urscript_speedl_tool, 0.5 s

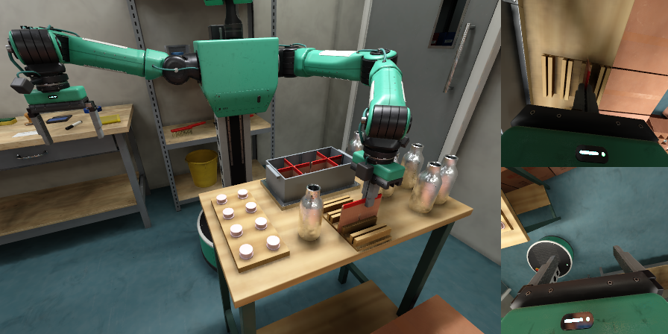R -469 209 584, 0 100 0, -96 0 -28, 110. L 287 378 493, 0 100 -1, 36 0 -93, 2. Base. Camera 466, -2 48 88, 100 4 0

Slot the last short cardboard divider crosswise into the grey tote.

speedl(in_tool([0.000, 0.000, 0.000, 0.00, 0.00, 0.00]), a=5) # right
rq_move(0) # right
speedl(in_tool([-0.001, -0.033, -0.150, 0.00, 0.00, 0.12]), a=5) # left
rq_move(255) # left
set_base([0.000, 0.000, 0.000])
